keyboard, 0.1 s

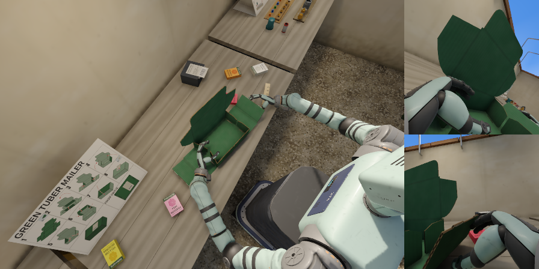R 231 883 541, -79 46 -40, -59 -42 69, 61, tips 13 3 105, 17 77 105, 3 76 105. L 11 855 303, 73 9 68, 67 10 -74, 56, tips 12 -5 105, 18 -74 106, 4 -73 105. Base. Camera 937, -4 92 40, 100 4 0

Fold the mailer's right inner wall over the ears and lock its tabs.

R> a5 r7 s4 i3 q2 j3 x1
